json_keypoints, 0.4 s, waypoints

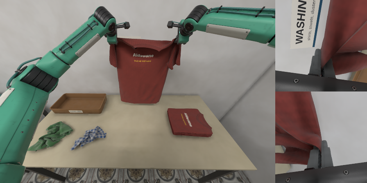R 833 -256 1500, 85 -2 -52, 52 0 85, 3. L 837 145 1497, 85 0 -53, -53 1 -85, 3. Base. Head 0 38. Camera 144 0 1609, 79 0 -62, 0 -100 0
{"right": {"points": [730.8, -254.2, 1562.9, 827.0, -256.1, 1490.4, 839.0, -256.2, 1509.8]}, "left": {"points": [735.0, 144.0, 1559.7, 831.0, 144.6, 1486.9, 843.0, 144.5, 1506.3]}, "base": [0.0, 0.0, 0.000], "head": [0.001, 0.663]}

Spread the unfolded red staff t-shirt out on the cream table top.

{"right": {"points": [783.0, -254.9, 1537.6, 887.0, -256.4, 1476.9, 895.6, -256.6, 1495.2]}, "left": {"points": [787.1, 146.8, 1533.4, 890.8, 147.5, 1472.1, 899.8, 147.3, 1490.7]}, "base": [0.1, 0.2, 0.000], "head": [0.001, 0.661]}
